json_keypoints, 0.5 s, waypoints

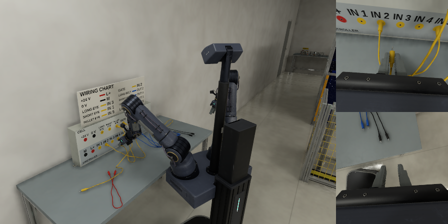R 406 -407 254, 37 8 -93, 20 -98 0, 26. L 574 323 102, 66 24 -71, 34 -94 0, 12. Base. Camera -727 824 890, 76 -53 -37, -57 -82 2
{"right": {"points": [361.7, -416.1, 365.4, 401.5, -384.5, 254.3, 410.8, -429.7, 254.3]}, "left": {"points": [495.0, 293.9, 187.3, 579.3, 308.0, 101.5, 568.5, 337.7, 101.7]}, "base": [0.0, 0.0, 0.000]}

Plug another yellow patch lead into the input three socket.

{"right": {"points": [361.2, -416.3, 365.5, 401.0, -384.7, 254.3, 410.3, -430.0, 254.4]}, "left": {"points": [528.6, 307.3, 179.7, 611.4, 326.8, 94.5, 604.6, 345.6, 94.6]}, "base": [0.1, -0.1, 0.001]}
